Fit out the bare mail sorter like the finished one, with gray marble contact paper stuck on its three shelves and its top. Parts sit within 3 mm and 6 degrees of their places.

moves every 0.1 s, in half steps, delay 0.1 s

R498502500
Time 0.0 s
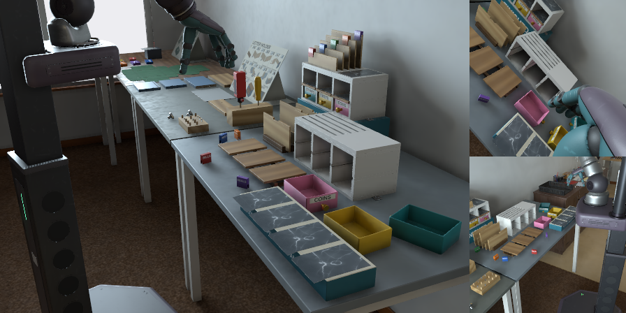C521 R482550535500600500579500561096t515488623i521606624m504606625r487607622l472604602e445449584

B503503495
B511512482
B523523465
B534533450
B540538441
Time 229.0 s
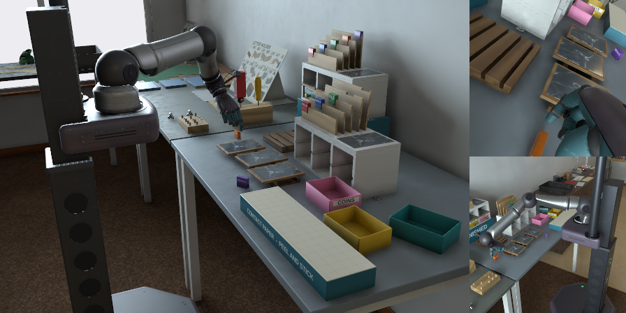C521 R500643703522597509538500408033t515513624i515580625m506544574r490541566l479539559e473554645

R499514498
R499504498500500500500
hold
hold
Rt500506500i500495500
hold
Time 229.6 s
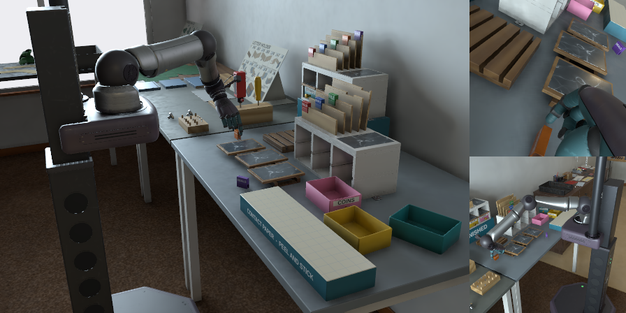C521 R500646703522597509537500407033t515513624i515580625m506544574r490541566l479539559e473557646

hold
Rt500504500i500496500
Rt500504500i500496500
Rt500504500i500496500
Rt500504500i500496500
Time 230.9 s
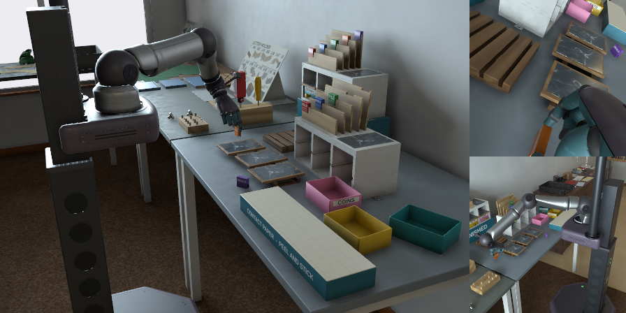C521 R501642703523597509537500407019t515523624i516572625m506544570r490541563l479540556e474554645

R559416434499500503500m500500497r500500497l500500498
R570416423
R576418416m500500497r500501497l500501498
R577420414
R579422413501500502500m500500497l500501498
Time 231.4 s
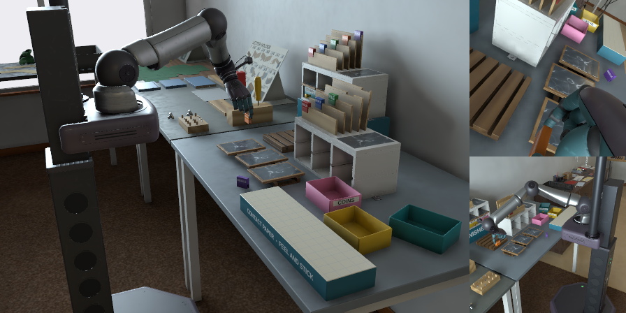C521 R513624690521597509537500407020t515523624i515571625m506544566r491541559l479540553e483537632

R579424415m500501498r499501498
R581424414
R581426414498500501500
R583428413
R583430413496502502500
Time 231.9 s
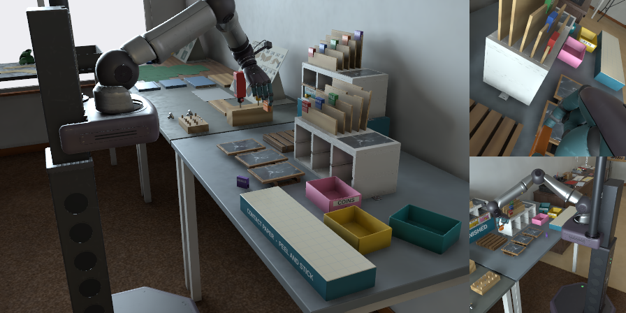C521 R530608672520597509537501407020t515523624i515571625m506545563r490542556l478541551e489524614

R585430413
R585432413
R588432414498500501500
R589434413496500502500
R591438412
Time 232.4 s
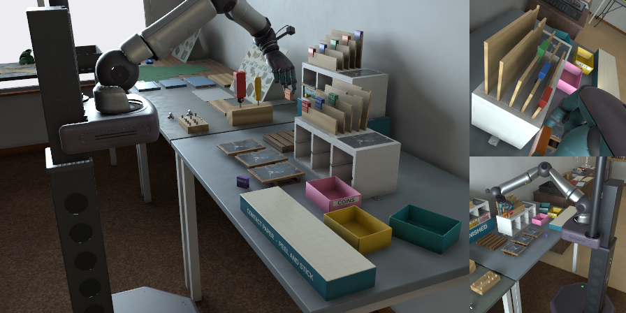C521 R548593654519598507537500407020t515523624i515571625m506545563r490542556l478541551e490516600

R593442411496500502500
R594446413496500502500
R596450413494500502500
R598458412
R599468411494500500500
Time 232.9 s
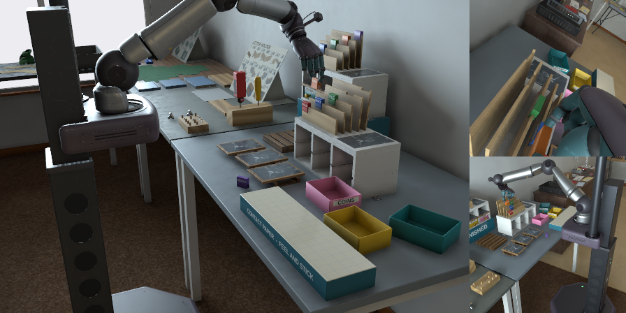C521 R568581636517598504537498407020t515523624i515571625m506545563r490542556l478541551e492515591

R600478413494502500500
R589496422492502501500
R570516440
R544524460496500500500
R521518478
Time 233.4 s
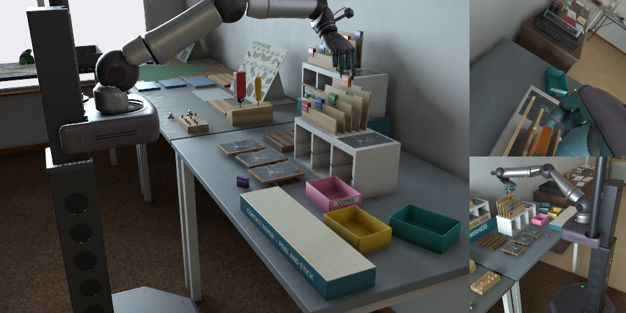C521 R588577619516599500536494407020t515523624i515571625m506545563r490542556l478541551e497523591

R507508491
hold
hold
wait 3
R496502500
hold
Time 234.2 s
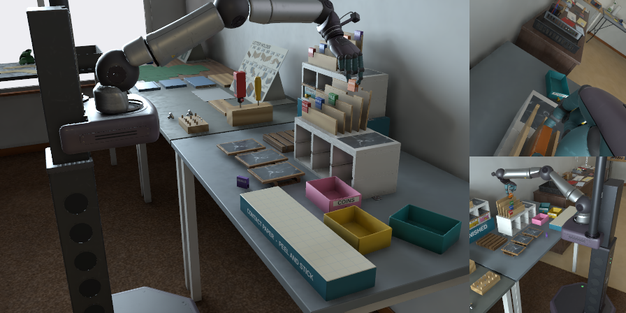C521 R591579617516599499536493407020t515523624i515571625m506545563r490542556l478541551e498525591

hold
hold
R492512497497498499500
R488524496494498496500
R488530496494498496500
R493528499494498496500
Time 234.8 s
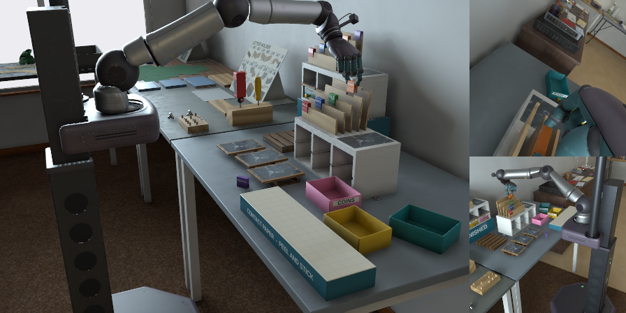C521 R590581617517599498537492407020t515523624i515571625m506545563r490542556l478541551e498525590

R496522500
R496518502500500500500
R494512502505502502500t499507499i502492498r500501500
R496508500508502503500
R497506497515502505500
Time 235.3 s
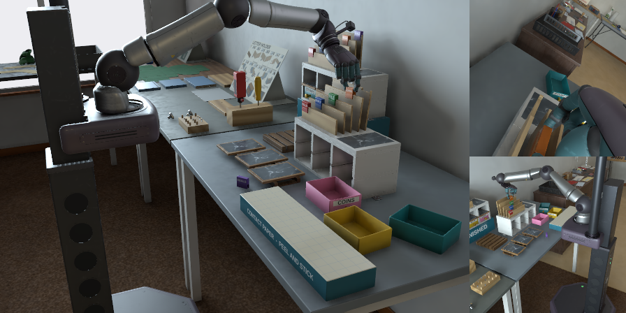C521 R589586617518598496537490408020t515523624i515571625m506545563r490542556l478541551e498525590

R498508494518502506500
R495506493517500504500
R491504493512500497500
R488502492508500492500
R486502493505500491500
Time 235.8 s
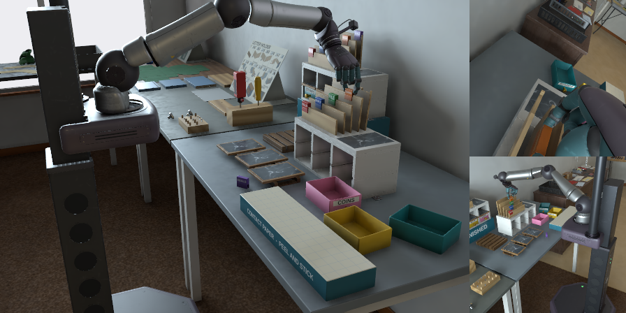C521 R589587617515599506536500407020t514523624i516571625m506545563r490543556l478541551e498524585

R486502493504500490500
R486502493503500492500t501508499i500492499
hold
R493500494501500497500
hold
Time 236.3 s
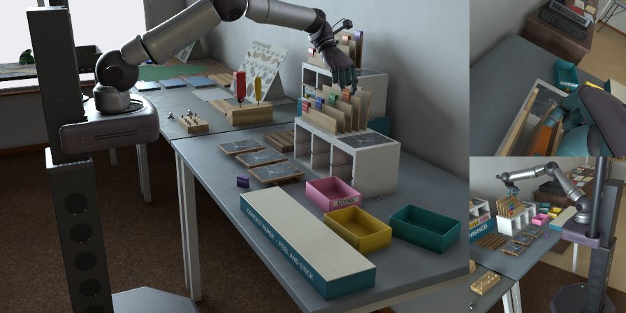C521 R586587616522597509536500407020t514523624i515571625m506545563r490543556l478541551e496520581

hold
hold
hold
Rt501504499i501496499
Rt500499500i500499500
Rt500498500i500502500
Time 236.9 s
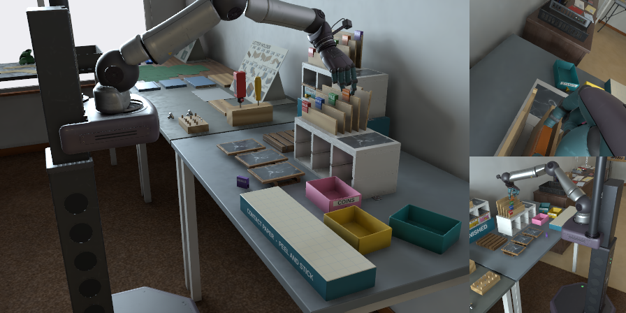C521 R586587615522597509536500407021t514522625i515571625m506545563r490543556l478541551e496519580

Rt500496500i500504500
Rt500493500i500507500m500499503r500499502l500499501
Rt501494500i500505500m500500506r500499504l500499504
Rt501497500m500498507l500499503
Rm500500506r500499507l501499506
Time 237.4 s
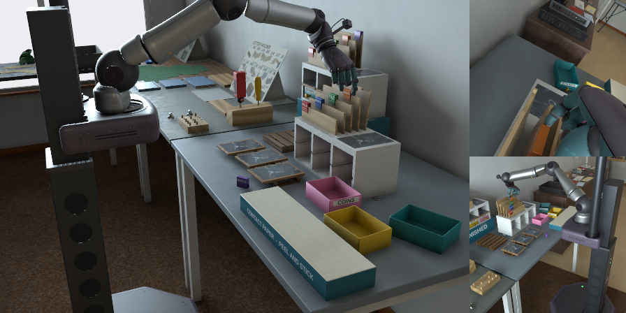C521 R586587615522597509536500407031t515515625i515578625m506544567r490542559l478540554e496519580

R499488498m500500505r500499505
R497468499r500499505
R487462495502496499500m500500503l500500502
R463478485503492501500
R438506472503488501500
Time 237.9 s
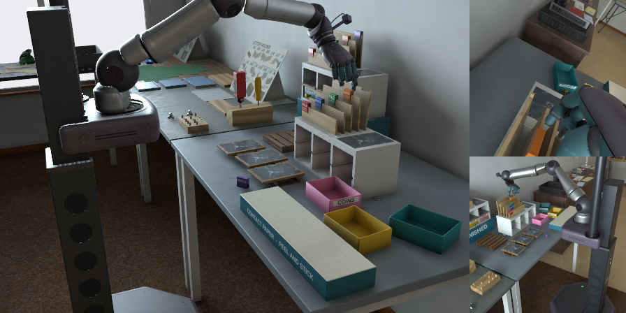C521 R585582615522597509537501407030t515515625i515578625m506544574r490540566l479539559e495517580

R414536460502486504500
R399556455502484504500
R392568454502484504500
R391572457503484503500e454458437
R392574458503482503500
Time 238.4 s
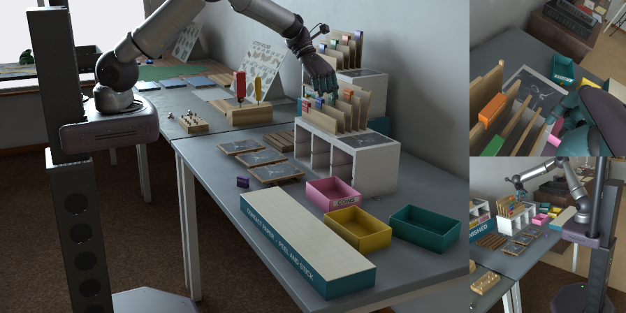C521 R567591607519597513547502412030t515515625i515578625m506543574r490540566l478540559e487506567

R392574458503482503500
R391576461501482502500
R389576462501482502500
R390576464500480500500
R390576464500480500500
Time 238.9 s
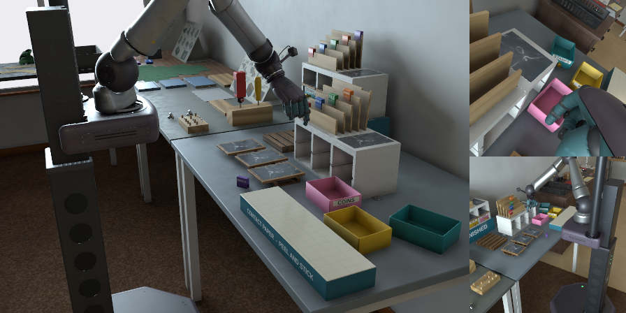C521 R544606599516597517558504419030t515515625i515578625m506543574r490540566l478540559e479500558

R390576465499480498500e483492481
R389576468499482498500e494502481
R390576470499482498500e505512481
R390578470499482498500e518524482
R393578471497482497500e531538481
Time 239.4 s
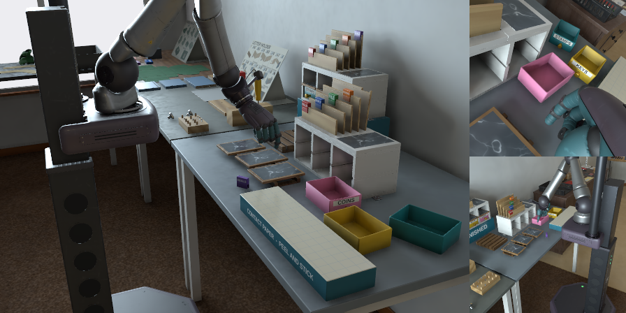C521 R521622592515597518569503428030t515515625i515578625m506543574r490540566l478540559e478501554

R403574475497482497500e538550482
R423566482498482496500e539554484
R448548489499486498500e528540488
R472528494
hold
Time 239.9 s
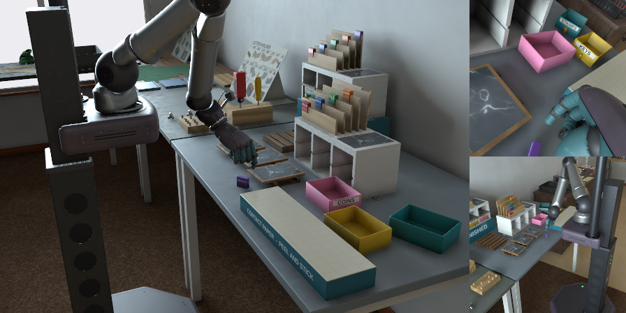C521 R505635588515597519577500437030t515515625i515578625m506543574r490540566l478540559e487513550

hold
hold
hold
hold
R500502500
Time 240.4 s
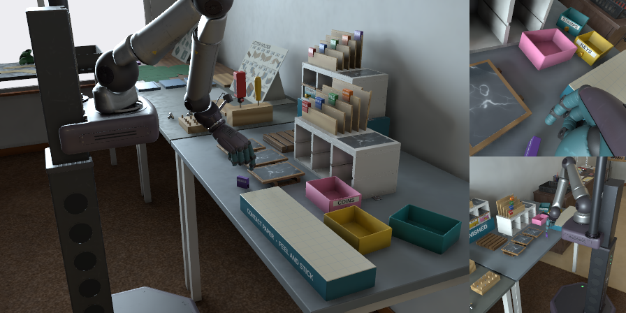C521 R504636588515597519578500437030t515515625i515578625m506543574r490540566l478540559e488514550

R500504500
hold
hold
hold
hold
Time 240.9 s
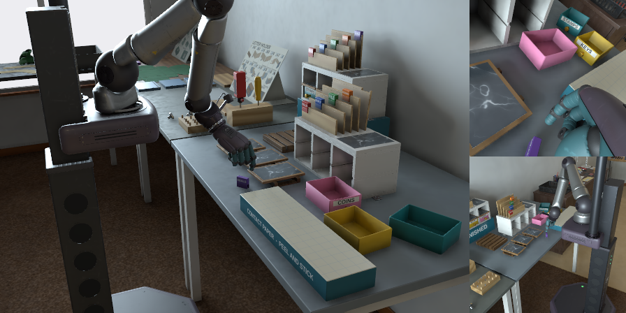C521 R504636588515597519578500437030t515515625i515578625m506543574r490540566l478540559e488514550

hold
hold
R498516501500494500500t500498500i500502500
R496528502500490500500
R496540502500488500500
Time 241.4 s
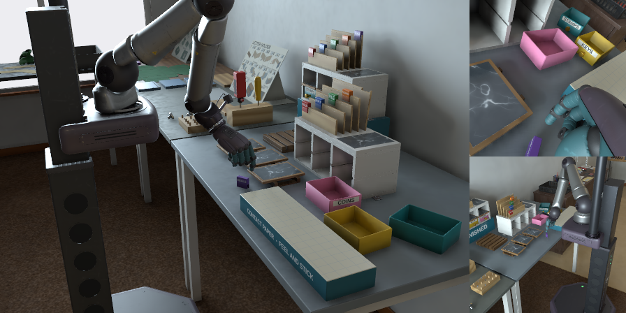C521 R504637588514597519579500438031t515515625i515579625m506543574r490540566l478540559e489515550

R496542502499490498500
R496542500
R497538499
R497526499
hold
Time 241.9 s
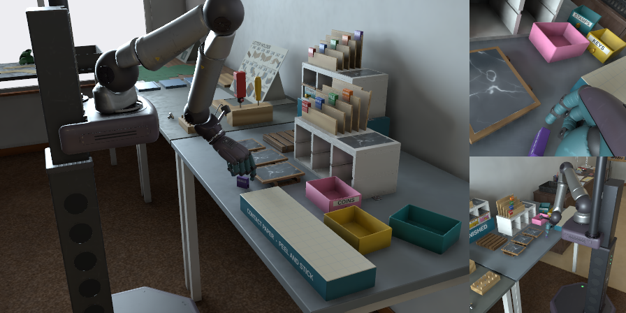C521 R504645589514597519582500443033t515514625i515580625m506543574r490540566l478540559e494524550

R497506499
hold
hold
hold
hold
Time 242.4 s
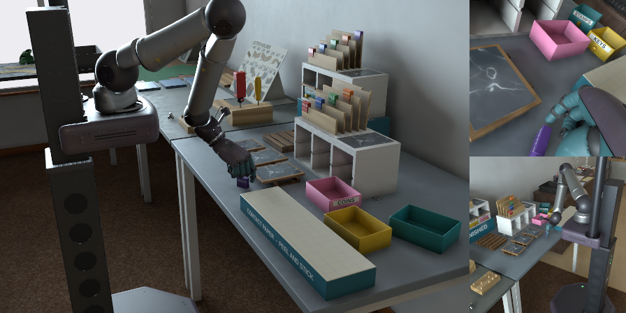C521 R504646589514597519582500443033t515514625i515580625m506543574r490540566l478540559e495526550

Rt500506500i500495500
hold
Ri500495500
Rt500504500i500495500
Rt500504500i500495500
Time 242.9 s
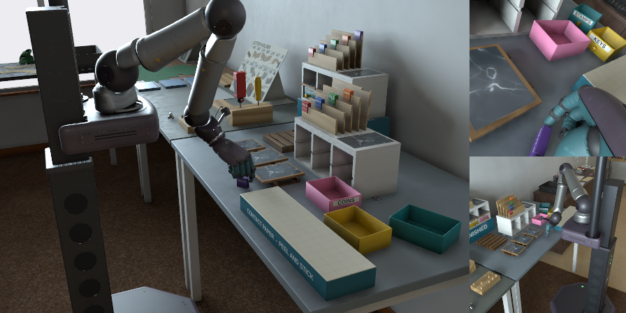C521 R504646589514597519582500442025t515519625i515575625m506543574r490540566l478540559e495526550

Rt500504500i500495500
Rt500505500i500495500
Rt500503499i500497499
Rt500507498i500493498m500500497r500500498l501500498
Rt501508498i501492498r500500497
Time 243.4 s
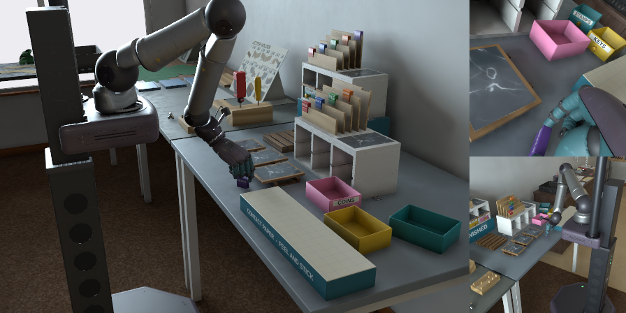C521 R504646589514597519582500442021t515522625i515572625m506543574r490540566l478540559e495526550

R498498501t501509499i501492499m500500497l501500497
R500478500i501492499m500500497r500500497
R503456501t500508499m500500497r500500497l500500498e460430497
R516432506493504499500m500500497l500500498e447402518
R531418513484508498500m500500497r500500497l500500498e440390544
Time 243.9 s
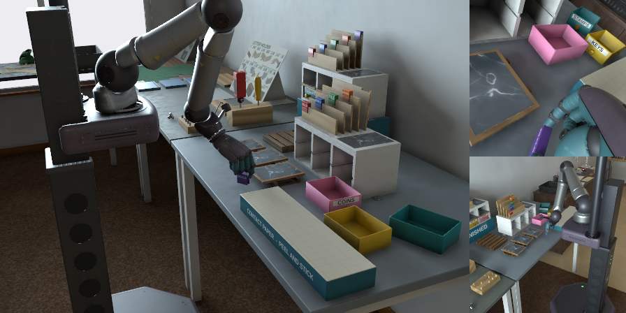C521 R504642589514597519582499442020t515522625i515571625m506544569r490540561l479540556e493522550

R557410522473510498500e440390570
R574410528467514499500m500500497r500501497l500501498e445404575
R590410530466514497500
R596414527468516496500m500500497r500501498l500501498
R601416523470516495500
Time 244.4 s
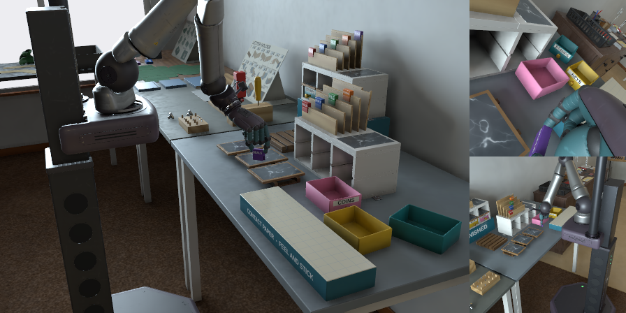C521 R518623592517599498576486437020t515522625i515571625m506544565r490541558l478541553e484504562

R601420519472516496500
R604422515476516495500m500501499r499501499l500501499e494490528
R607424512481516495500e500498522
R609424511484518494500e506504519
R608424509487518495500r500502499e511508521
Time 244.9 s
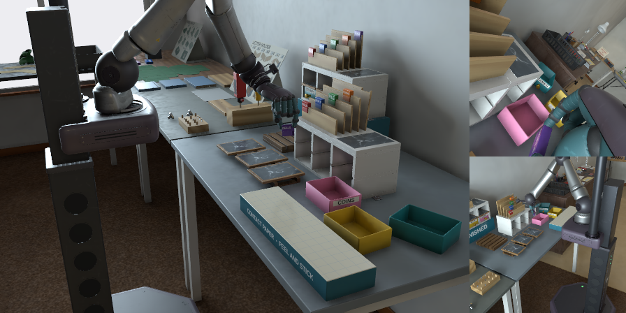C521 R541605596518596478568472432020t515522625i515571625m506544563r490542556l478542551e482501571

R608426509491516493500e513514521
R610428509495516493500e517518521
R610428509499516492500e520524522
R612428510503518492500
R612430514508518492500
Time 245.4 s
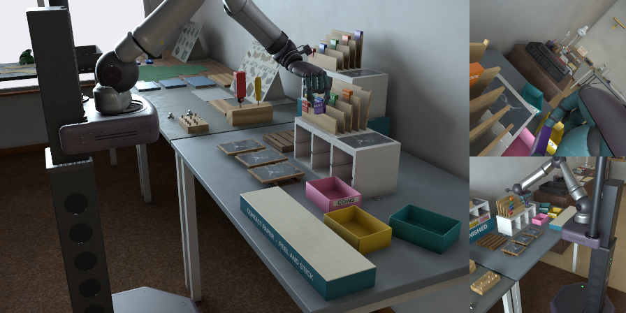C521 R564590598519594471558466426020t515522625i515571625m506545563r490543556l478542551e486505575

R614434518513518495500
R613436522520518496500
R613442527526518496500
R604454532533518497500
R591470536538518497500
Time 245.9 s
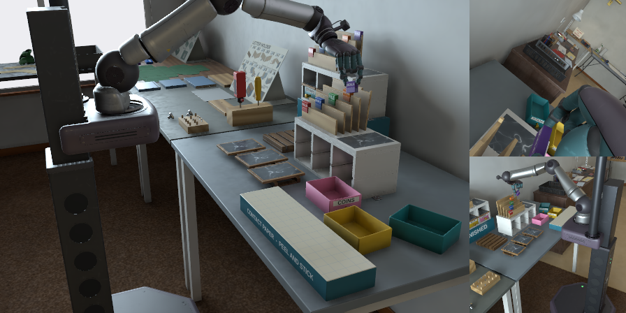C521 R589576603517597480546474415020t515522625i515571625m506545563r490543556l478542551e493516582

R567490535534516499500
R542504528528514499500
R520508516517510499500
hold
hold
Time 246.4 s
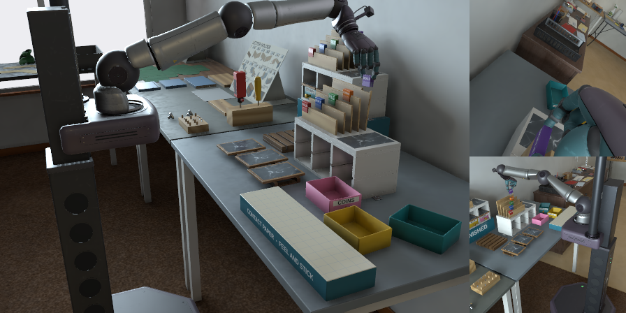C521 R600575610516599499537493407020t515522625i515571625m506545563r490543556l478542551e500532594

hold
hold
hold
hold
hold
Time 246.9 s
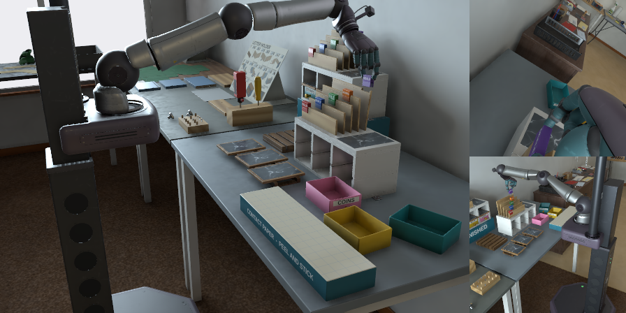C521 R601575610516599499536493407020t515522625i515571625m506545563r490543556l478542551e500533595

R494500496
hold
hold
hold
hold
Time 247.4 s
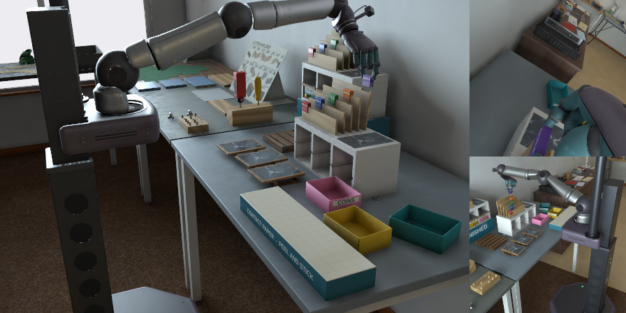C521 R600574610516599499536493407020t515522625i515571625m506545563r490543556l478542551e500533595

hold
R493514499497500497500
R492526497494500496500
R492530497494500496500
R492528497495500498500
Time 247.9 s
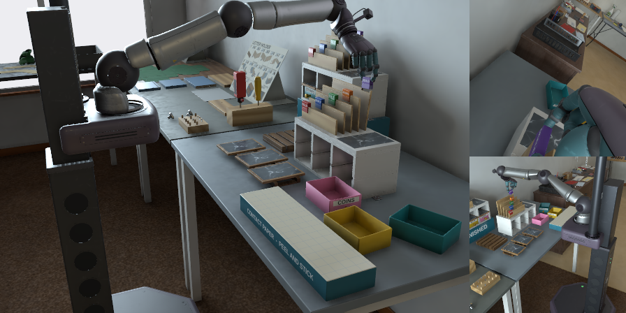C521 R600577610518598497536491407020t515522625i515571625m506545563r490543556l478542551e500532594

R494522500
R494518500
R494514502502500499500
R494510502505500502500
R497506499512502504500
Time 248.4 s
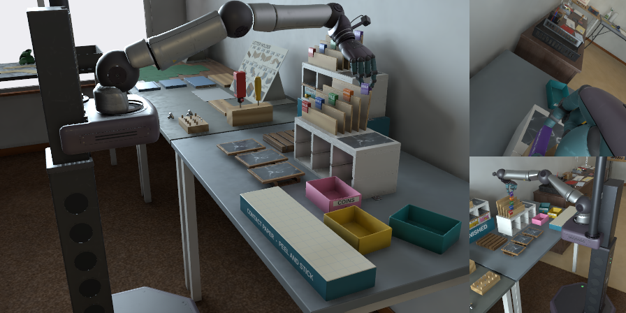C521 R599581610518598496536489407020t515522625i515571625m506545563r490543556l478542551e500532592

R498506494518502506500
R495506493517502504500
R492506492513500501500
R489504494509500496500
R488502492507500495500
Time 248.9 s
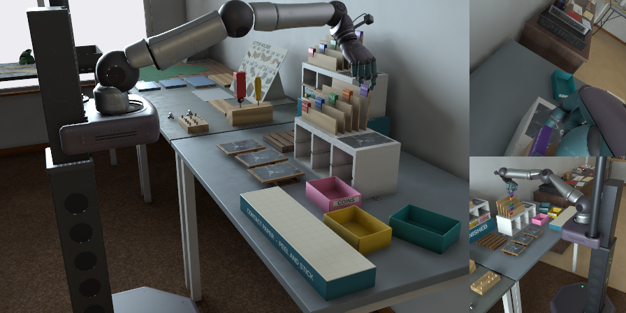C521 R599582610516599506535499407020t515523625i515571625m506545563r490543556l478542551e501531589

R486502493504500494500
R486502493503500492500
R487502495503500492500
R489504494503500492500
R491502495
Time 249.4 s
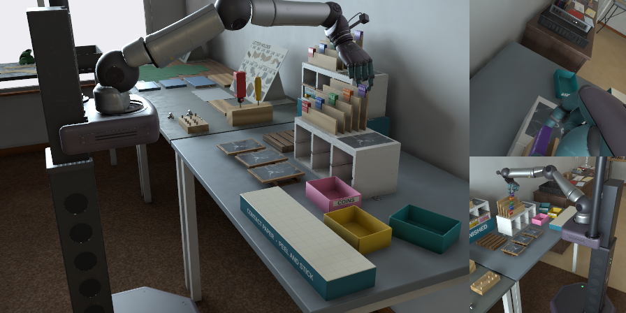C521 R597582609521597509536501407020t515523625i515571625m506545563r490543556l478542551e499526583

R494500496
R497500497
hold
hold
Rt500504499i500496499
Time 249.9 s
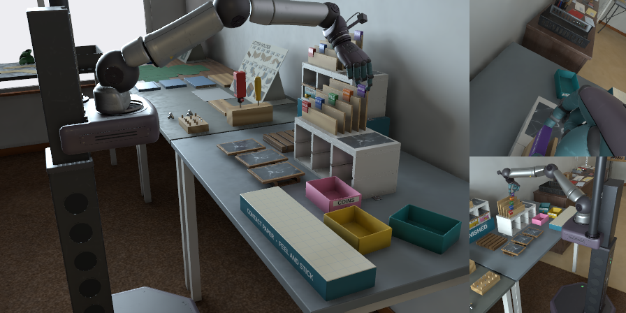C521 R596582609522597509536501407020t515523625i515571625m506545563r490543556l478542551e498524581

Rt500499500i500499500
Rt500498500i500502500
Rt500496500i500504500
Rt500494500i500507500m500499503r500499502l500499501
Ri500505500m500500506r500496504l500500503
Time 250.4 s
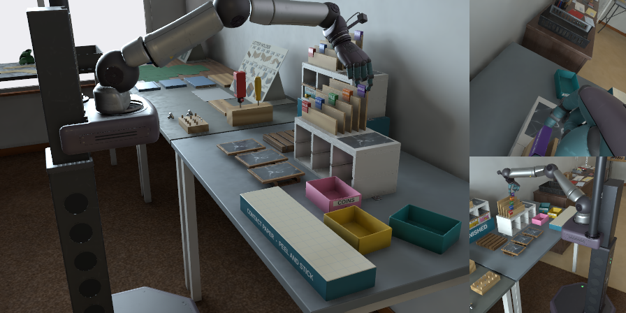C521 R596582609522597509536501407025t515519625i515574625m506545563r490543556l478542551e498524580

Rt500497500m500498507r500499505l500499503
Rm500500506r500499503l501498506
R497494499m500500505r500500506
R497480499m500501504l500500503
R497470499r500499504l500500502
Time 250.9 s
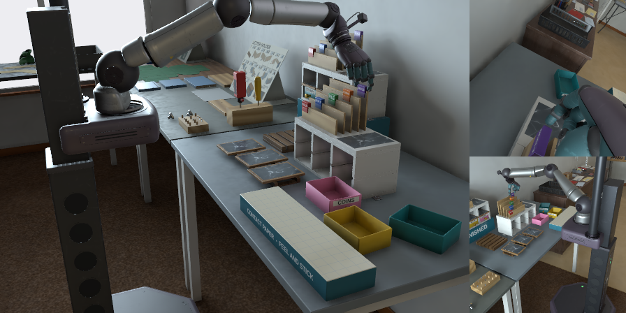C521 R596581609522597509536501407030t515515625i515578625m506543572r490541563l478539558e498524581

R497464499r500500502
R497472499
Rl501500501
R497494499
hold
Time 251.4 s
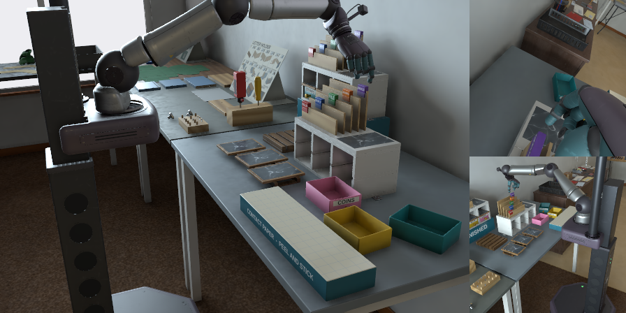C521 R596576609522597509536501407031t515515625i515578625m506544574r490540566l479539559e497522581

hold
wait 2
Rt500494501i500508500m500501505r500500501
Rt499478499i502525496m498512524r499501515l500499506
Rt499462492i504537490m497546540r497523541l499506529
Rt500459485i506542483m498577530r496566545l494538545
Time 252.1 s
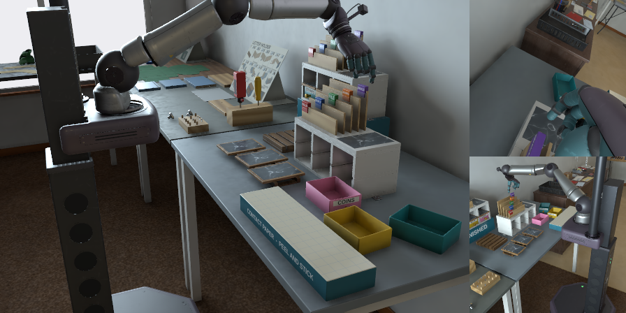C521 R596576609522597509536501407052t514503625i516593624m506548589r490540574l479539563e497522581

Rt499470485m499575510r497586523l491579524
Rt498483488i503516490r500563502l491577500
Rt501493493r502528492
Rr501512494l500514489
R497500497t502503502i500494505m501495505r500500503l503497503
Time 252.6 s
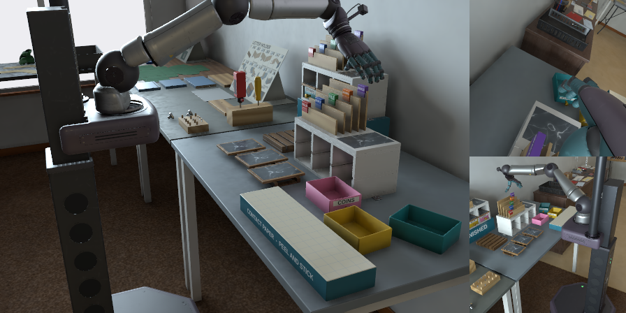C521 R596576609522597509536501407096t514464607i521629607m503629609r488623608l469620590e497522581

R494500490497490499500t501512509i500488510m501488510r500493508l503490509
R487500479492480497500t500512509r500489509
R472510460486470493500t500511507i500488508m500488508l500495504
R456522442482466488500t500507504i500494504m500495504r500494503
R440538430479462487500i500495503m500496503
